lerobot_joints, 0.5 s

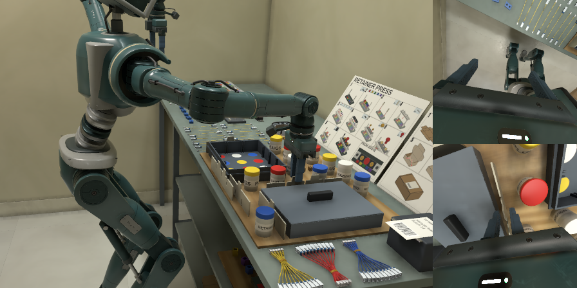R joints 85 80 -92 90 -91 83 -160, 422 -496 70, 0 0 -100, 16 99 0, 21. L joints 13 128 26 132 -36 90 -134, 240 258 325, 0 0 -100, 0 -100 0, 110. Torso joints 344. Base. Camera -271 -1431 566, 40 85 -34, 91 -41 4
{"right_j1.pos": 85.4, "right_j2.pos": 79.6, "right_j3.pos": -92.0, "right_j4.pos": 90.2, "right_j5.pos": -91.0, "right_j6.pos": 83.4, "right_j7.pos": -160.2, "right_grip.pos": 19, "left_j1.pos": 12.7, "left_j2.pos": 128.2, "left_j3.pos": 26.0, "left_j4.pos": 131.5, "left_j5.pos": -36.4, "left_j6.pos": 90.0, "left_j7.pos": -133.6, "left_grip.pos": 100, "t1.pos": 344.0, "forward.pos": 0.0, "left.pos": 0.0, "turn_left.pos": 0.0}

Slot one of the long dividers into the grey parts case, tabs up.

{"right_j1.pos": 84.9, "right_j2.pos": 79.7, "right_j3.pos": -92.2, "right_j4.pos": 90.0, "right_j5.pos": -91.0, "right_j6.pos": 82.6, "right_j7.pos": -160.3, "right_grip.pos": 0, "left_j1.pos": 12.6, "left_j2.pos": 128.2, "left_j3.pos": 26.0, "left_j4.pos": 131.5, "left_j5.pos": -36.4, "left_j6.pos": 89.9, "left_j7.pos": -133.6, "left_grip.pos": 100, "t1.pos": 344.0, "forward.pos": 0.0, "left.pos": -0.1, "turn_left.pos": 0.0}
